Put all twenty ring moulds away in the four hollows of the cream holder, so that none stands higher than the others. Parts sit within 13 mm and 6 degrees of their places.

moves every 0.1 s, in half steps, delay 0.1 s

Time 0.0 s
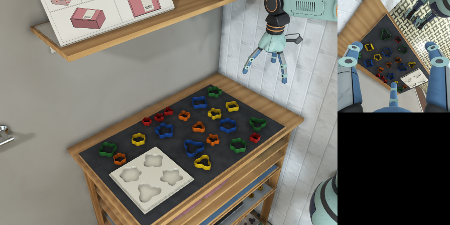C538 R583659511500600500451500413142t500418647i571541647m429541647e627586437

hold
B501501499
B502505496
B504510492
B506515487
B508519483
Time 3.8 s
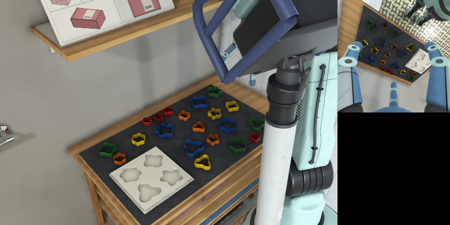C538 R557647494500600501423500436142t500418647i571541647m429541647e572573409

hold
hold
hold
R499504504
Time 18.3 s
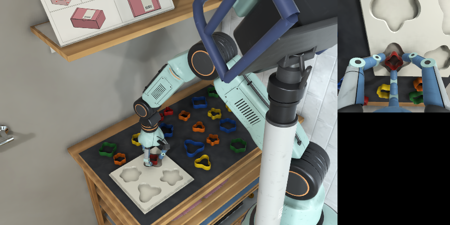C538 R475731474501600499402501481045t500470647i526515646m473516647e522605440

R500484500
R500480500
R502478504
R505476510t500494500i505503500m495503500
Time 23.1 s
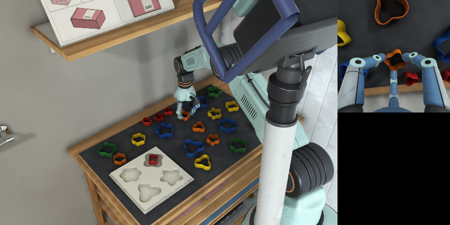C538 R509731543500600500400500499043t500471646i526515646m474515647e541629474

R500476500
R500470497
R495468493
R489470480500496500500
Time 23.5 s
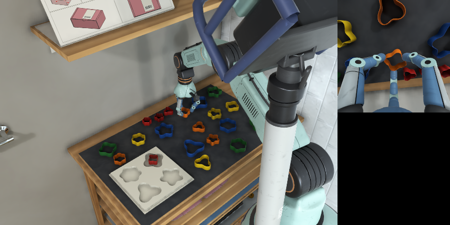C538 R509725543500600500400500499043t500471646i526515646m474515647e541626473

R483476461500492500500
R473480442500490500500
R464486426500486500500
R457492415500484500500
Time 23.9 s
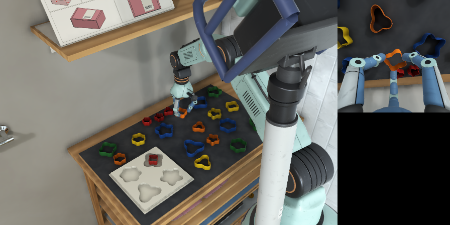C538 R504721533500600500400500493043t500471646i526515646m474515647e540618467

R457498409498484499500
R458500408498484499500
R457500409500482500500
R455500408499482502500
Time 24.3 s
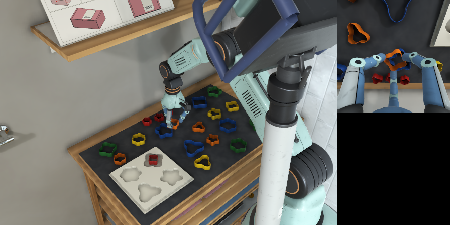C538 R495720514500600501402500481043t500471646i526515646m474515647e536609457

R455500408499484502500
R457500409500484500500
R457504409498484499500
R457508412498484499500
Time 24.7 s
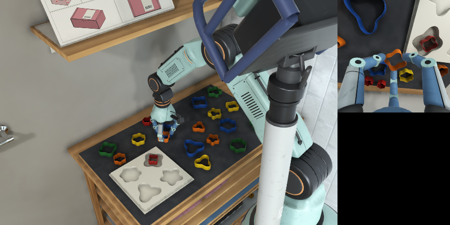C538 R485720494500600501405500468043t500471646i526515646m474515647e532603447

R462510419500484500500
R469512433499486502500
R477512451497490500500
R485510471
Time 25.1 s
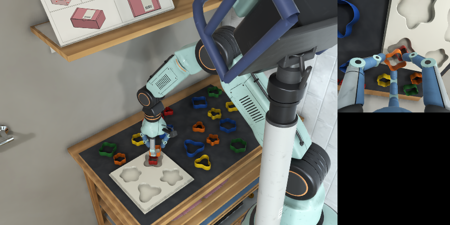C538 R477723478500600501409500458043t500471646i526515646m474515647e527601440

R492506485500498500500
hold
Rt500503499i495499498m504496498
hold
